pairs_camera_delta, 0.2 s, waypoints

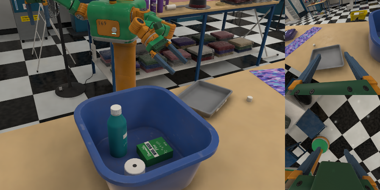R -491 -345 1170, -1 85 52, -95 -17 26, 80. L 138 -113 942, 70 71 -11, -62 52 -58, 80. Camera 553, 1 -86 -52

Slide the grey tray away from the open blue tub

R: position x=+0 y=+0 z=+0 rotation rx=-0.1 ry=+0.0 rz=+0.0 | L: position x=+0 y=+5 z=+0
